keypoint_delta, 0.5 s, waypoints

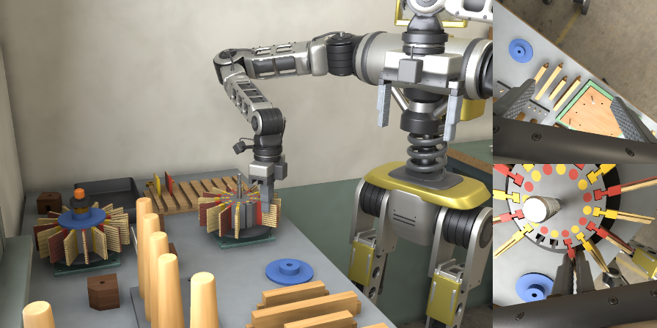R 49 497 1137, 0 100 -1, 43 0 90, 6. L 281 218 832, 0 100 0, 69 0 -73, 110. Base. Camera 585, 0 32 95, 100 0 0

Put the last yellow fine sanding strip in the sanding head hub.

R500498500493500487507501514 L500500500 B500500500
